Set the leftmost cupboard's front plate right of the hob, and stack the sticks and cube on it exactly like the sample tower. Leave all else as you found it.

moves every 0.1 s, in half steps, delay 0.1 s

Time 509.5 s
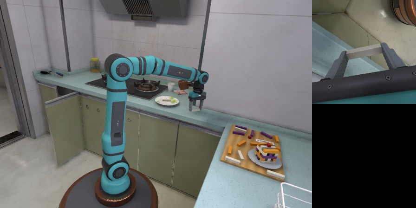C522 R568636555500600499407500464072

R406498652502522500500
R410498653502522500500
R414498656502522500500
R416502656502522500500
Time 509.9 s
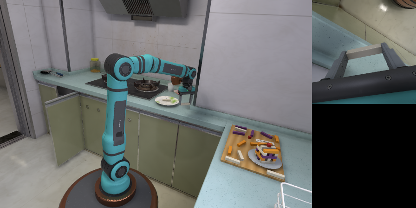C522 R554636579500600499403500476072

R418506656502522500500
R420514657502522500500
R424524655502522500500
R427534652502522500500
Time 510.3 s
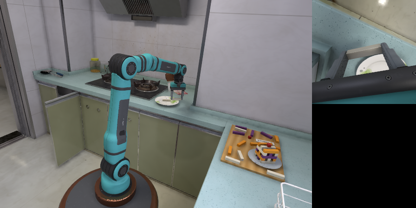C522 R542638604500600499401500488072

R435542639502520500500
R444542624502516500500
R456538600502512500500
R468530578502510500500
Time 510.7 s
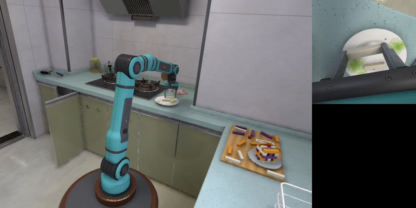C522 R533644624500600499400500498072

R479520551
R487512530502504500500
hold
R497502506
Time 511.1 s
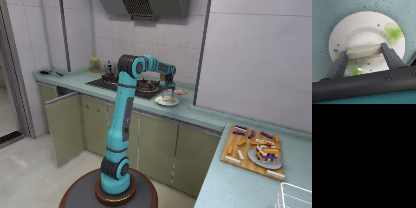C522 R530647631500600500400500501072

hold
hold
hold
R498508498
R500520498
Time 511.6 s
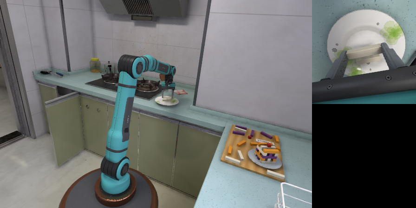C522 R530648631500600500400500501072

R500538498
R500550500
R498552500
R498544500
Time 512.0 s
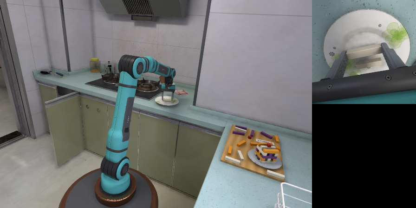C522 R530655632500600500400500501072

R498530498
R500518498
R500508498
hold
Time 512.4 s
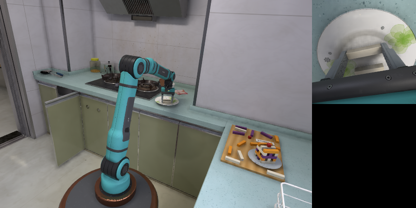C522 R530659632500600500400500501072

hold
hold
R498498500500502500512
hold
hold
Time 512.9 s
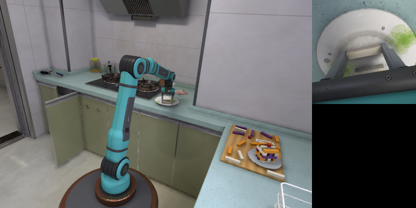C522 R530659631500600500400500502083

hold
R498496498
R498486498
R499472496
R498448487
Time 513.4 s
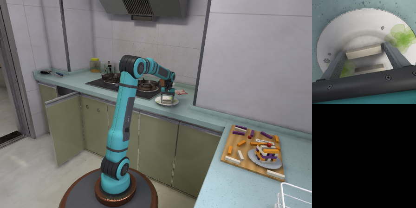C522 R530659632500600500400500502084

R495428473
R489416437500502500500
R485414400500504500500
R489422364500506500500
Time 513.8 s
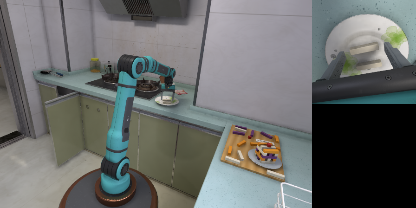C522 R529650628500600500400500502084

R497432341500506500500
R511446329500508500500
R529460324500508500500
R551474326500508500500
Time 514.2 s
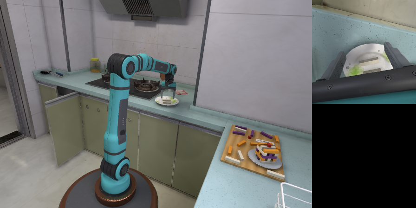C522 R528639606500600500400500506084

R568486329498508500500
R587494337498508500500
R602498345498508500500
R617498354498508500500
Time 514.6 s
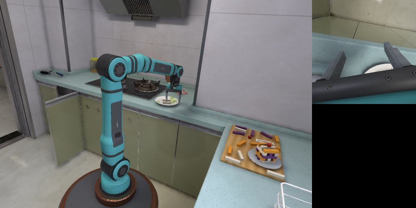C522 R537636579500600501401500510084

R628498362498508500500
R636498371498508500500
R643500381498508500500
R649500388498508498500
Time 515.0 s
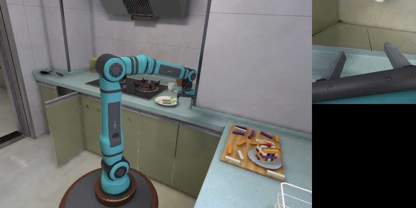C522 R559636554499600501401499515084

R654500395498508498500
R657500402498508498500
R661500406496508497500
R663504413496508499500
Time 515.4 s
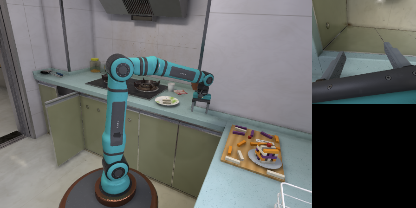C522 R583636538499600501402499519084

R667508417498508498500
R668516424498508500500
R665524427498508498500
R656532434498508498500
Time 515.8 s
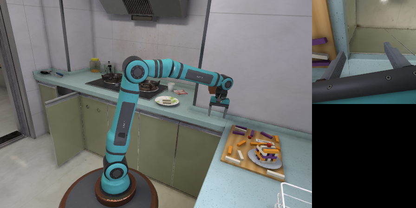C522 R608637525499600501403499524084

R644536442498508498500
R620534454
R595530466
R563522476500502498500
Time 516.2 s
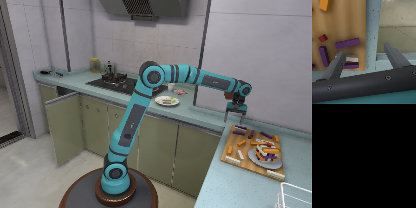C522 R630643516499600500404499528084

R539512485
hold
hold
hold
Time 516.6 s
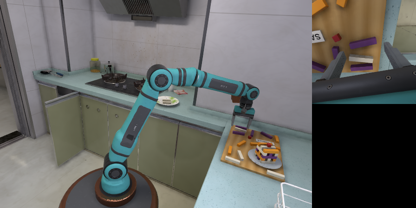C522 R637645514500600500404500528084

hold
R500514500
R500530502
R500552502
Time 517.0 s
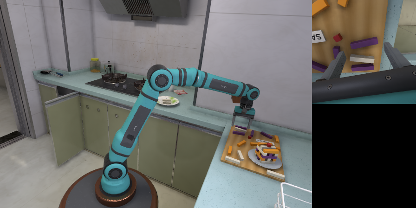C522 R637647513500600500404500528084

R498560500
R498552500
R498538498
R498520500
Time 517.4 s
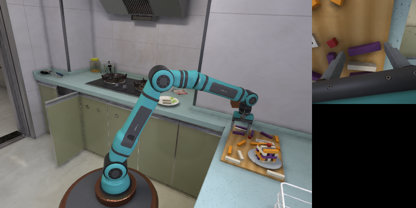C522 R638656514500600500404500528084

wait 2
R496498499500500500497
R496496499500500500496
hold
R498496500
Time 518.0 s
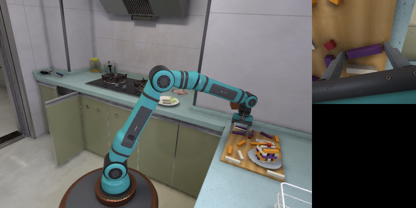C522 R637657514500600500404500528084

hold
hold
R498498498500500500497
hold
R498496498500500500497
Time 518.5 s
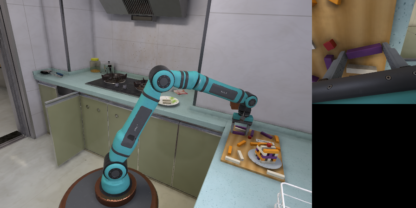C522 R638657514500600500404500528077

R498496500
R498496500500500500497
hold
R498496500500500500497
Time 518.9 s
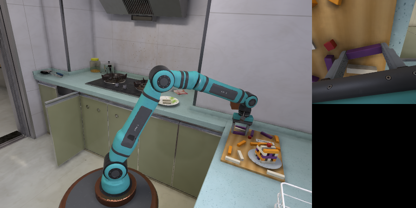C522 R638657514500600500404500528072

hold
R498494500
R496482499500500500496
R496466499500500500508
R498452500
R498450500
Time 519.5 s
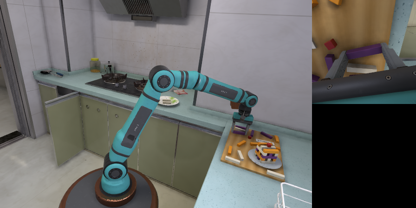C522 R637655514500600500404500528072

R498462498
hold
hold
hold
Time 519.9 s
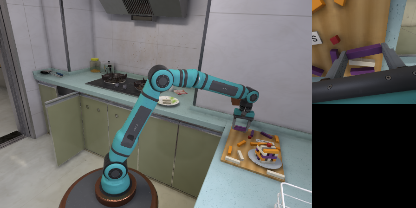C522 R638649514500600500404500528072

R498496500
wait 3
R483490505
R461480512500498500500
R425462525500496498500
R392448538500494498500
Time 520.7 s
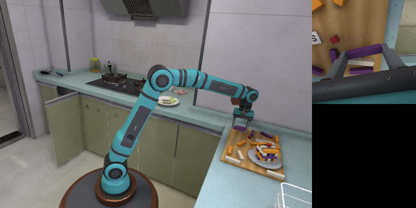C522 R635648515499600500404499528072

R365440550500494500500
R350442559500494500500
R345452562500494502500
R342464568500492502500
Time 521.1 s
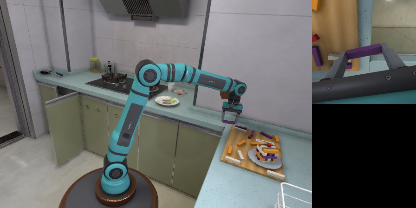C522 R615640523500600500403500524072

R341476572502492502500
R340486578502492500500
R341492584502494500500
R342494588502494500500
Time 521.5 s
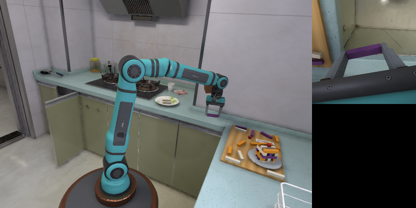C522 R590636534500600500402500520072

R345496595502494502500
R351498600502492502500
R356498607502492502500
R363498612502492500500
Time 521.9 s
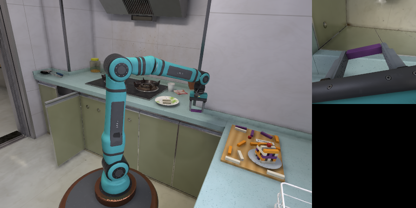C522 R566636550500600500401500517072

R370498619502492500500
R376498627502492500500
R385498636
R396498644502494502500
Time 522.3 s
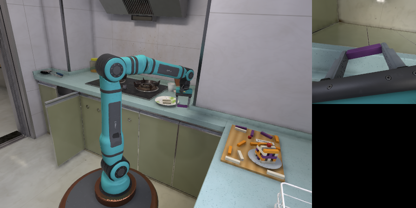C522 R546636568501600500401501512072

R408498653502492502500
R422500659502492502500
R439506666502492500500
R452514668502494500500
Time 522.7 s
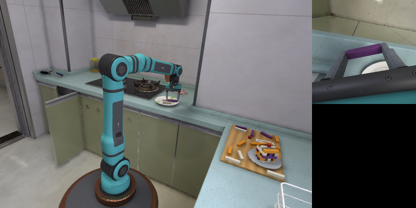C522 R534636589500600500400500509072

R468526669502494500500
R483534666500494502500
R498540652500494500500
R507542635502494500500
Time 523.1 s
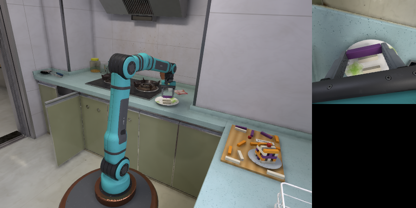C522 R528640618500600499400500505072

R510538607502494500500
R512530581
R509520554
R506512534
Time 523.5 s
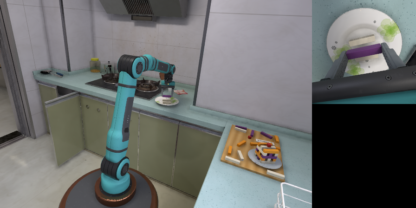C522 R529645634500600499400500502072

hold
hold
hold
hold
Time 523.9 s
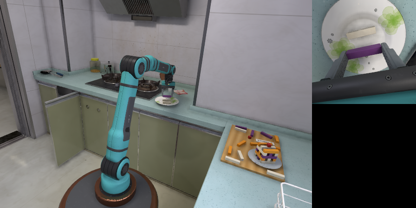C522 R530647638500600500400500502072

R500510500
R500522500
R500540500
R500550500
R500550500
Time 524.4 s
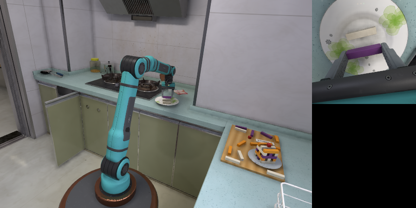C522 R530651639500600500400500502072

R498546498
R498532498
R498520498
hold
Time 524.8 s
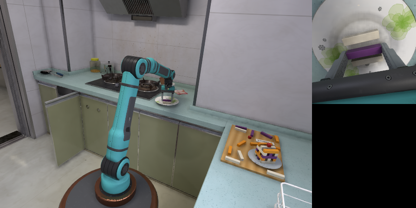C522 R530658639500600500400500502072

hold
hold
hold
R500498498500500500512
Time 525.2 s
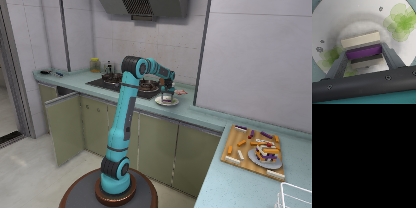C522 R530659639500600500400500502072

hold
hold
R498498500
R498492500
R498482500
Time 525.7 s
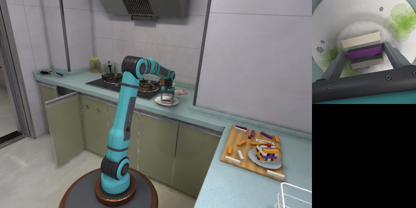C522 R530659639500600500400500502084

R501462494
R503438482500498500500
R512422457500496500500
R522414423500492500500
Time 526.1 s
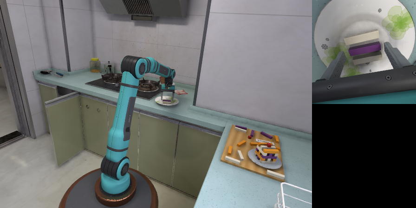C522 R530654637500600500400500502084

R534418388500488500500
R544426362500486500500
R553438347500484500500
R558450340500484500500
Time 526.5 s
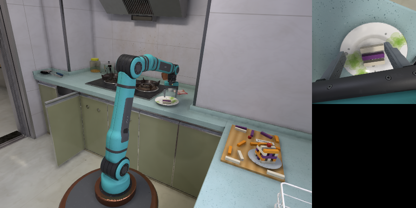C522 R537640618499600500400499494084

R565464337500484500500
R570478333498482500500
R576488335498482498500
R580496335498482498500
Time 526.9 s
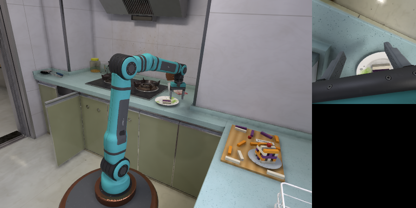C522 R547636592499600501401499485084

R583498336498482498500
R587498339498482500500
R591498341498482500500
R594498344498484500500
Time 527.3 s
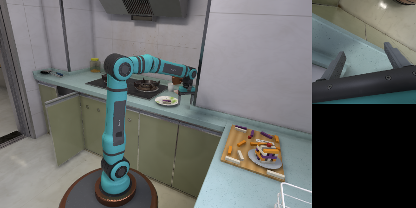C522 R559636570500600501403500476084

R597498349498484500500
R599498351498484500500
R605498354498482498500
R609500355498482498500
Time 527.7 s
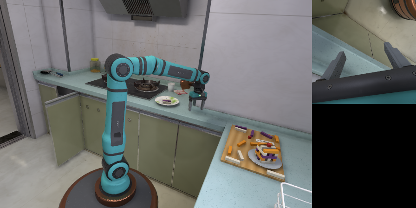C522 R574636546499600501405499467084

R613500355498482498500
R614500358498482500500
R618502360498484500500
R619506364498484500500
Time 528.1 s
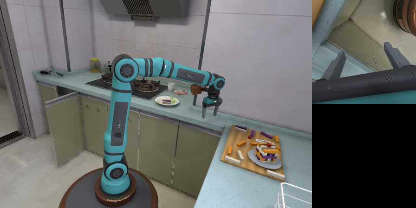C522 R594636521499600501410500457084

R623512367496484497500
R624520371496482497500
R621530377498482498500
R615536388498484500500
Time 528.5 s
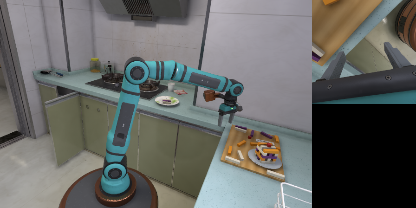C522 R610638503500600501414500450084

R600536404498488500500
R580530425498490500500
R558522445
R536514466498496498500
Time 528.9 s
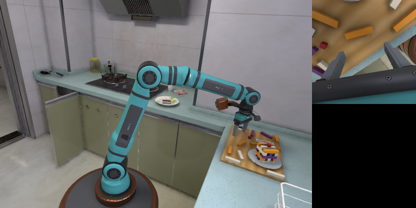C522 R627644487499600500418499443084

R520508481
R508502491
hold
hold
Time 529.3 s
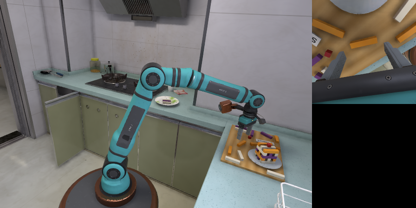C522 R630645484500600500418500443084

hold
hold
R498514500
R498530500500498500500
R500550500
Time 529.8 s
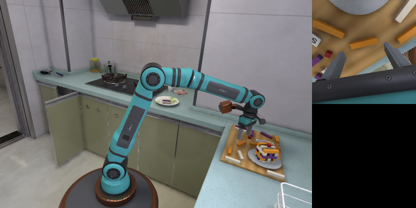C522 R630647484500600500418500443084

R500560500
R498554500
R498540500
R496520499
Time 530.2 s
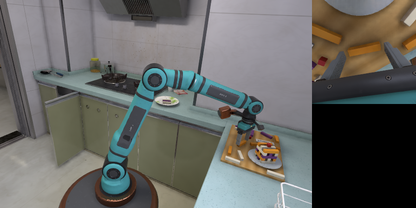C522 R630656485500600500419500442084

R498508500
hold
R498498500500500500497
R498496500500500500496
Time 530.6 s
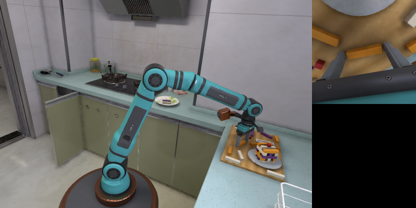C522 R630657485500600500419500442081

R498496500500500500497
hold
R498498500500500500497
hold
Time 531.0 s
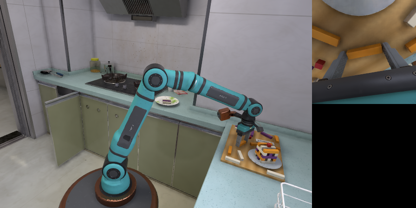C522 R630657485500600499419500442075

R496496499500500500497
hold
R496496499500500500497
hold
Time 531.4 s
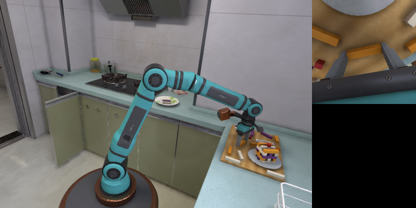C522 R630657485500600499419499442071

R498494498
R498482498
R498466498500500498497
R498454500500500498496
R498450500500500500508
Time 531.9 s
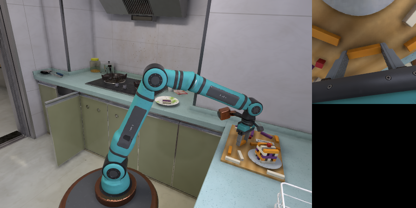C522 R630655485500600499419500442069

R498462500
hold
hold
hold
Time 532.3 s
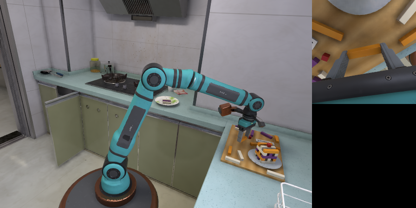C522 R630649485499600499419499442069

R498496500
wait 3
R488488512500498498500
R476478530500496498500
R453462563500490498500
R433448592502484500500
